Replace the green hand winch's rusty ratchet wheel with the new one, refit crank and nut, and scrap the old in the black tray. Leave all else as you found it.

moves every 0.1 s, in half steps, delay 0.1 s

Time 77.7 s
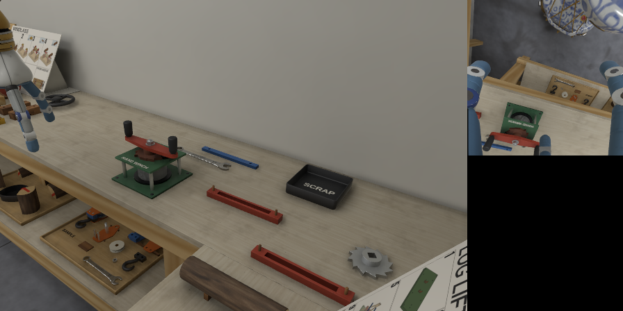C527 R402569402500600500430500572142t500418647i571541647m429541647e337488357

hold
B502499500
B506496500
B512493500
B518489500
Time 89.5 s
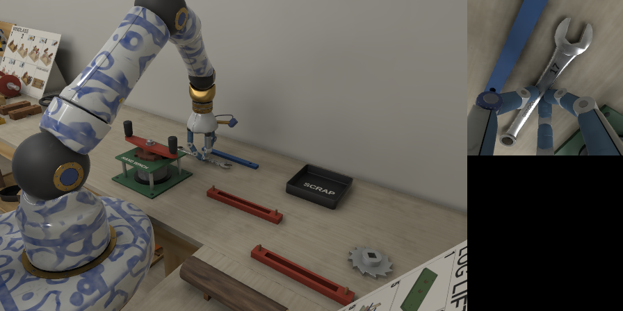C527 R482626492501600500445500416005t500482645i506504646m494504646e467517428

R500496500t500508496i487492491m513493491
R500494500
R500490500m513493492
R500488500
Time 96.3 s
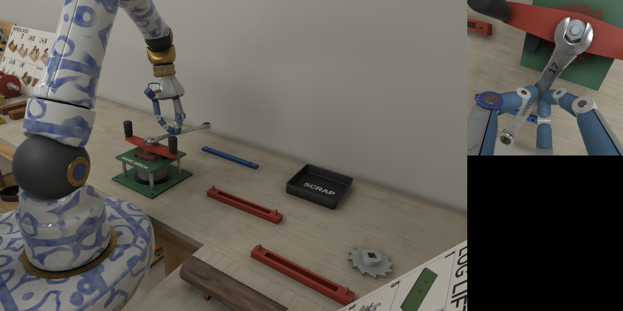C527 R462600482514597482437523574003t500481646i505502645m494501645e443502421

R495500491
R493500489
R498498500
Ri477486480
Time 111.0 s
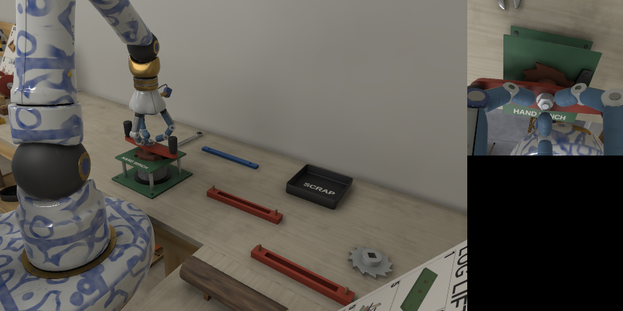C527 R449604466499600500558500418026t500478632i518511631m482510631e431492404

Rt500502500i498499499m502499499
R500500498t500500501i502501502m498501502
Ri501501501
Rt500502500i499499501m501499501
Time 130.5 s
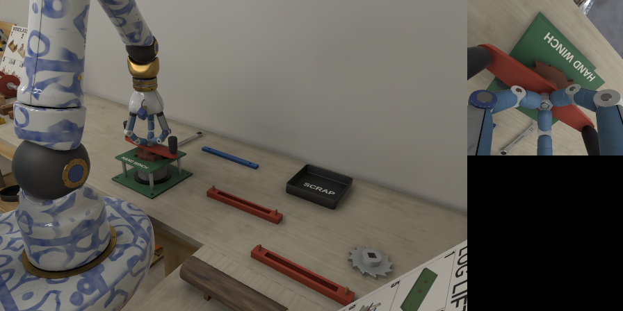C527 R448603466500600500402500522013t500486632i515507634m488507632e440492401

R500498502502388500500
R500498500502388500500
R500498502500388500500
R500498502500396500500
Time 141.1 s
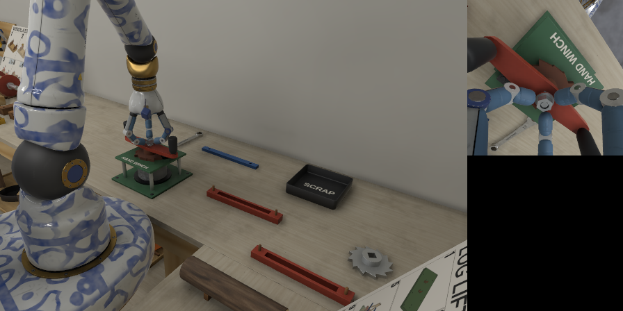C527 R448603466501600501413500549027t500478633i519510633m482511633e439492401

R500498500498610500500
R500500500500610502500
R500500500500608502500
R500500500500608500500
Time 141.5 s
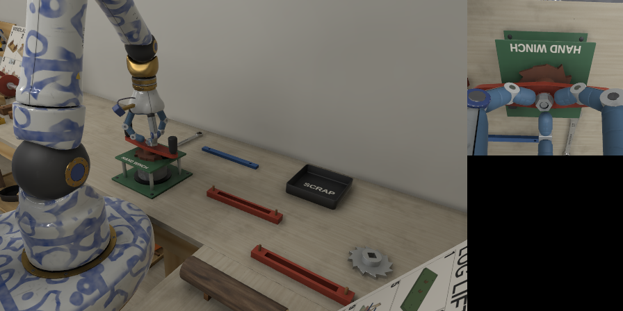C527 R448603466500600500473500596027t500478633i519510633m482511633e437492402

R500500500498610500500
R500500500500610500500
R502500500500608500500
R500500500500608500500
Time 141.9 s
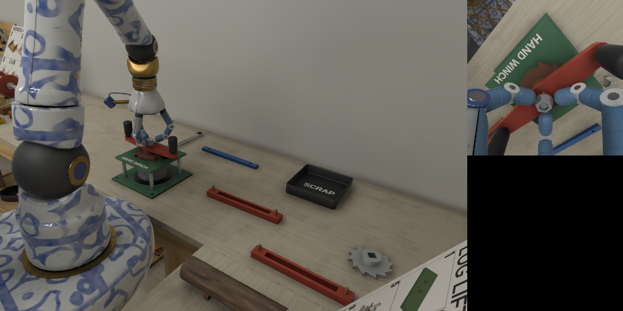C527 R448603466500600500550500587027t500478633i519510633m482511633e436492402

R500500500500610500500
R500498500500610500500
R500498500500608500500
R500500500500608500500
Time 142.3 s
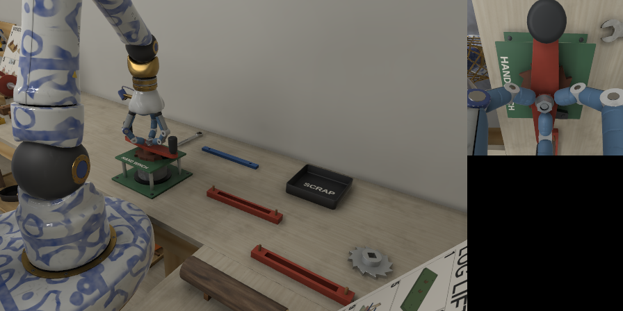C527 R448603466500600499597500526027t500478633i519510633m482511633e434492403

R500500500500608500500
R500500500500610500500
R500500500500610500500
R500500500500608500500
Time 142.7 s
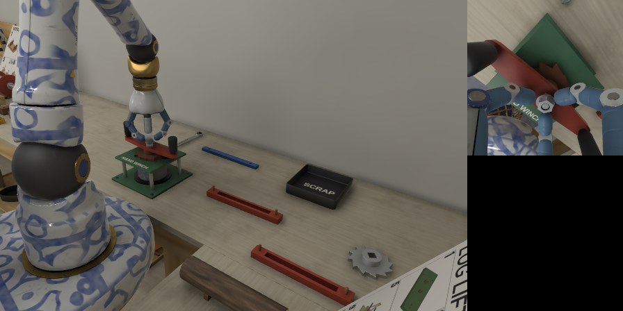C527 R448603466500600500586500450027t500478633i519510633m482511633e433492403

R500498498500602500500
R500498498500566500500
R500500500
R502500500500504500500
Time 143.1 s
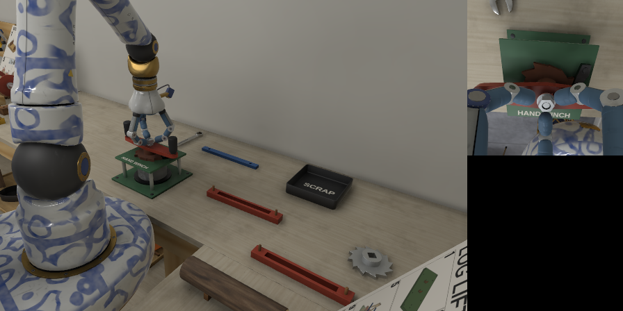C527 R448603466500600500544500410027t500478633i519510633m482511633e432492403

R500500500t500504500i497499500m502498500
Rt500506500i496498500m504497500
R500500500i496498500m504497500
Rt500505500i496497500m504497500
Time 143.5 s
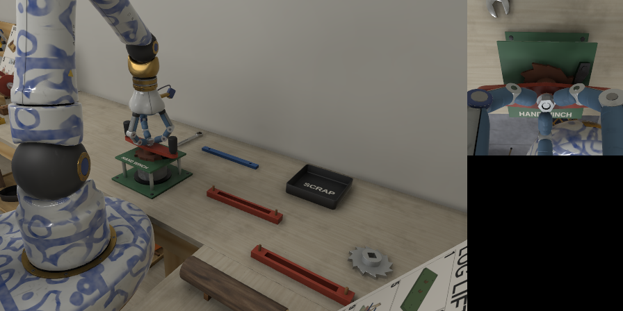C527 R448603466500600500544500410020t500483633i516509633m484509633e432492403

Rt500504500i498499500m505497500
Rt500500499m501500499
Rt500504496i493496495m507496495
Rt500508493i487493490m512493490
R500500500500492500500t500511492i484491487m516491487
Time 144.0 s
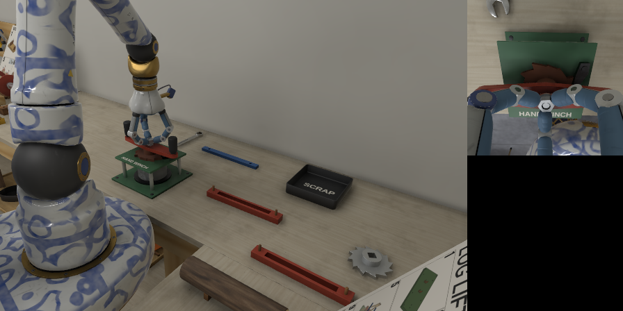C527 R448603466500600500544500410016t500485632i515508633m485508633e432492403

R500498500500456500500t500508494m516492488
R500498502500416500500
R500498502500394500500t500508495
R500498502502390500500i485491488
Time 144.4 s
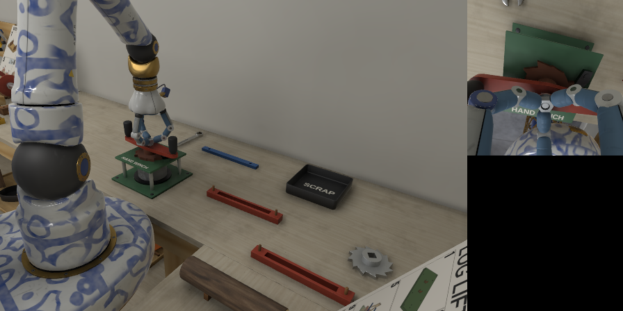C527 R449603466500600499576500435015t500486631i514508633m485507633e433492403

R500498502502390500500
R500498502500390500500
R500498502500390500500
R500498502500390500500
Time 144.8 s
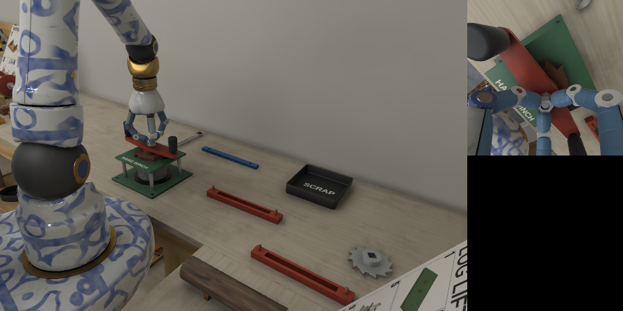C527 R448603466500600499600500508015t500486631i514508633m485507633e435492402

R500498502502390502500m517494488
R500498502500390502500
R500498502500390500500
R500498502500390500500
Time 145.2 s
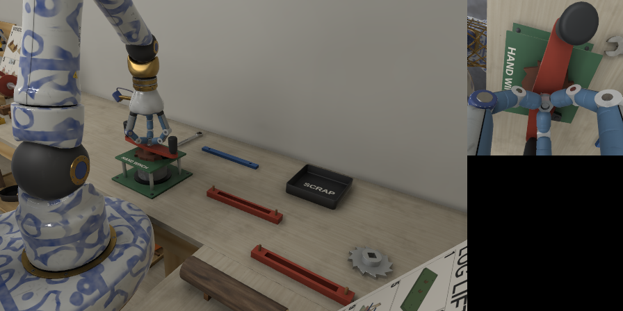C527 R448603466500600499564501577015t500486631i514508633m485507633e436492402

R500498502502390500500
R500498502500390500500
R498496502500390500500
R498496502500390500500
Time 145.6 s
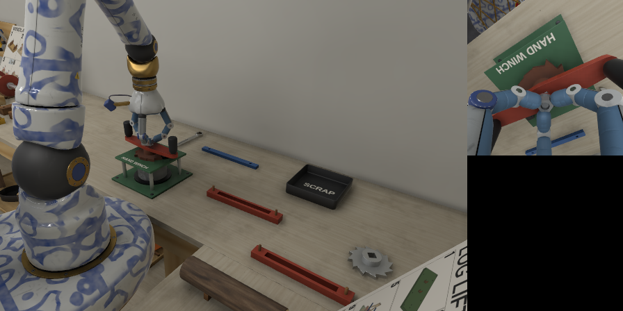C527 R449603466501600500490500600015t500486631i515508633m485507633e438492401

R498496502502390500500
R498496502500390500500m518495488
R500496502500390500500e500500500
R498496502500390500500
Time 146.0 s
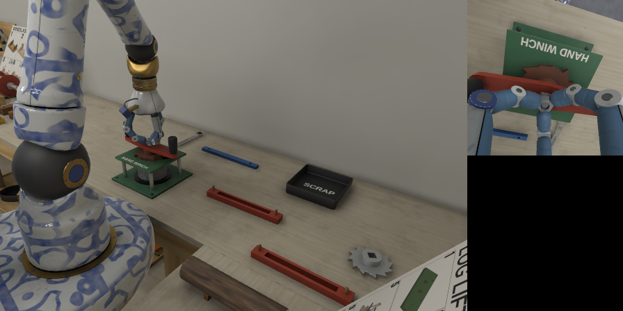C527 R449603466500600500422500563015t500486631i515508633m485507633e439492401

R498498500502390500500
R498500500500390500500i483493487
R498498500500390498500
R500498500500390500500
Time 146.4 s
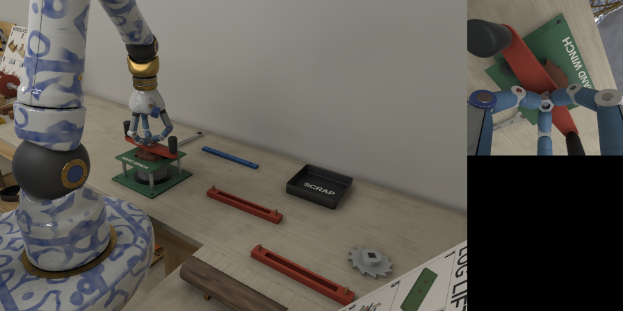C527 R449603466500600500401500489015t500486631i516507633m486507633e440492401

R500498500502390500500
R500500500502398500500
R500500500500434500500
R500500500500474500500
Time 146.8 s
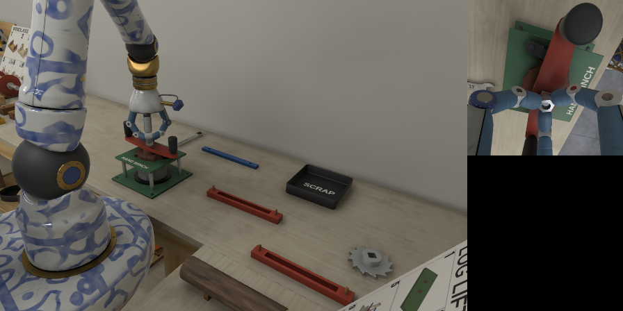C527 R448602466500600501435500424015t500486631i515508633m486508633e442492400

hold
hold
R500498500t500507496i482493486m517494487
hold
R500494500
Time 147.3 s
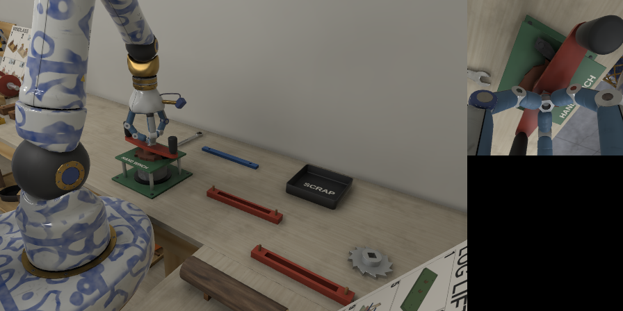C527 R448602466500600501438500421015t500487631i515508633m486508633e442492400

R500490500
R500482500
R500474500
R496468500500504500500
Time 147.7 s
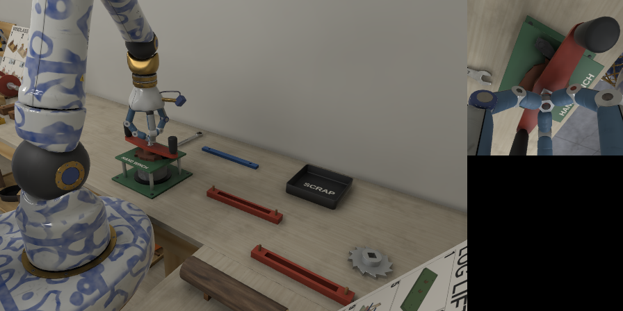C527 R448600466500600501438500421015t500487631i515508633m486508633e441491398

R492462501500510500500
R476456505498524500500
R459456507498540500500
R437466513500550500500
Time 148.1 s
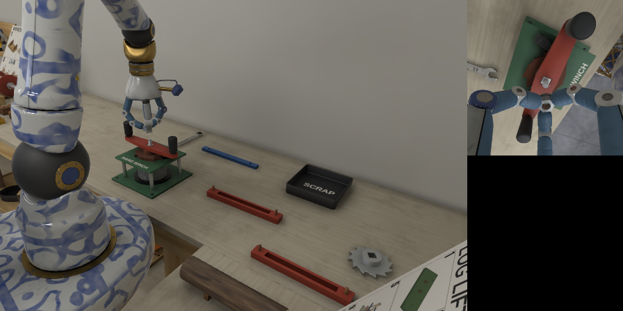C527 R445591467500600500429500430015t500487631i515508633m486508633e437490395

R421482515500554500500
R413494518498556500500
R413502516498558502500
R419516515500558502500
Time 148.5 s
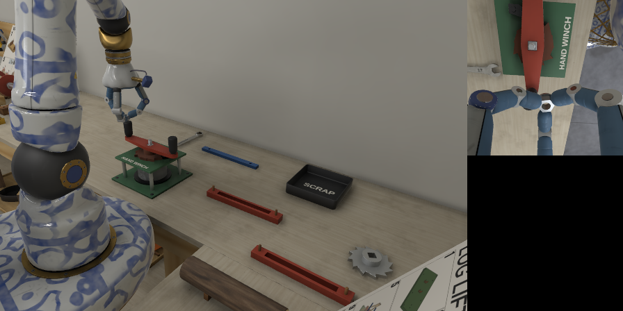C527 R429588470501600500407501462015t500487631i515508633m486508633e435490398

R427532514500558502500
R439554513500558502500
R451570510500558502500t500506497i481493485
R457578507500558500500
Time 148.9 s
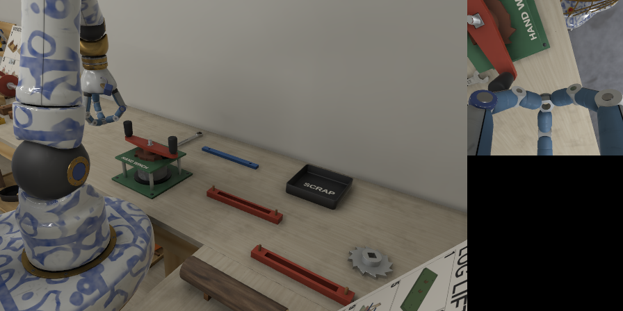C527 R414596473500600500400500503015t500487631i515508633m486508633e433493407

R459582507500558500500
R461582509500556500500
R465578508500554502500
R470570505502544502500
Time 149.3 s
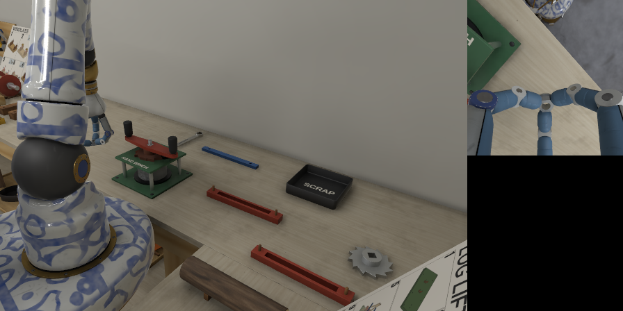C527 R406614475500600499410501543015t500486631i515508633m486508633e430499420

R478562503502532500500
R488552501500516500500
R496542500
R502528500
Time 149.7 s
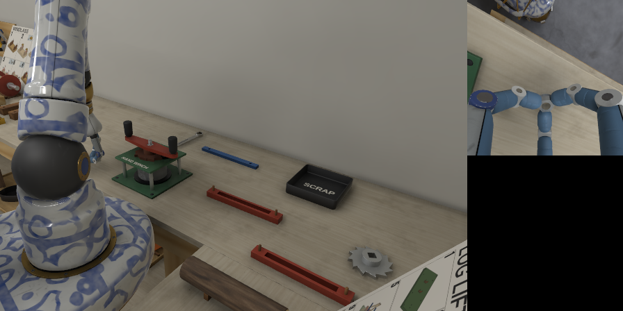C527 R402626476500600499420501559015t500486631i515508633m486508633e426504427

R502516500
hold
R500502500
hold
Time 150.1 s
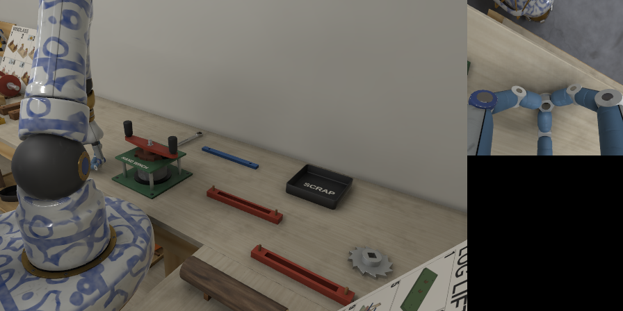C527 R402630476500600499419500559015t500486631i515508633m486508633e426505428

hold
Rt500505498i480493484m518494486
R500502500
R500504500
R500506500
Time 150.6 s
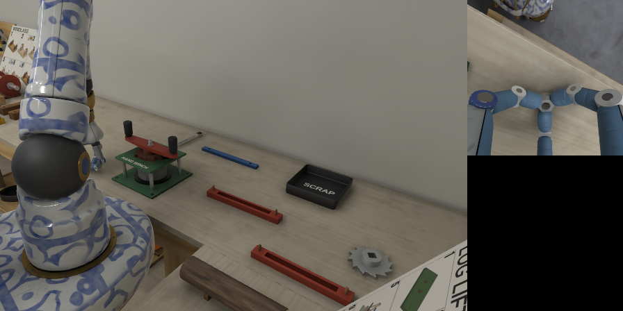C527 R402630476500600500419500559015t500486632i515508633m486508633e426506429

R500506500
R500506498
R500500500i481494485m518495487
hold
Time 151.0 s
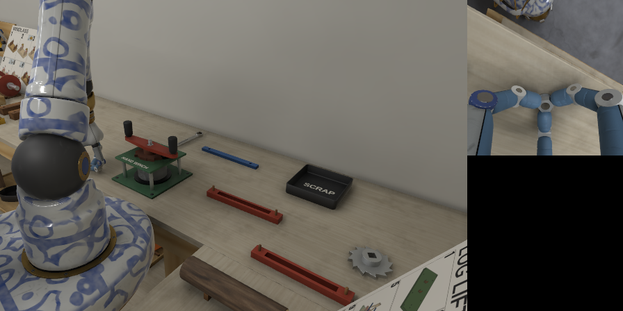C527 R402631476500600500419500559015t500486632i515508633m486507633e426506429

hold
hold
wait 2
R500498498t500503499i489497493m511497493
R500496498500502500500t500501500i499500500m501500500
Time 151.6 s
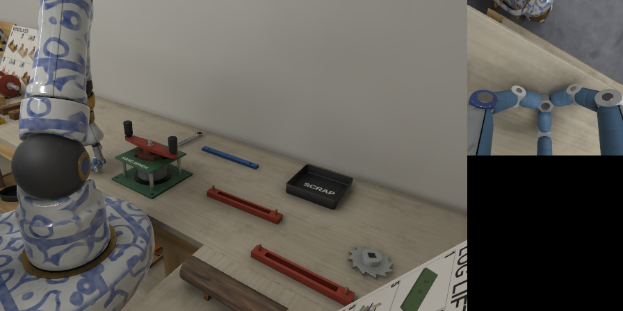C527 R402630476500600500419500559015t500486632i515508633m486507633e426506429

Rt500499500i501500500m499500500
Rt500498500i502501500m498501500
Rt500497500m497501500
Rt500496500i503502500m497502500
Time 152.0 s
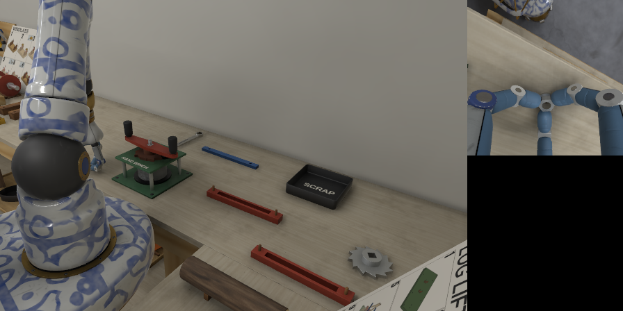C527 R402630476500600500420500560019t500484632i517508633m484508633e426506429

Rt500495501m497502500
Ri502502500
R500498500t500497500
R502490500
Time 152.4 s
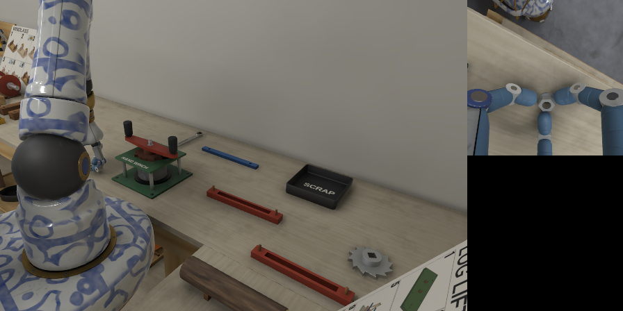C527 R402630476500600500420500560026t500480633i519510633m481510633e426506428

R502480500t500499500
R504464500500504500500
R510446499500512500500t500498500i501501499m498502499
R522428497500528500500t500492500i506504499m493504499
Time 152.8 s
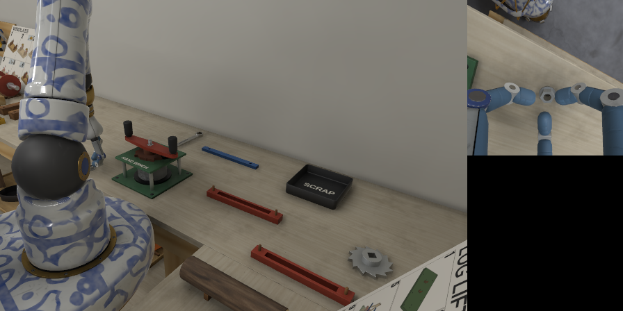C527 R403623476500600500422500563027t500478633i519511633m481510633e427502424

R534416494500544500500t500488502i511507503m489507503
R541408493500554500500t500488504i511507505m489507505
R545406493500560500500
R547406493498562500500
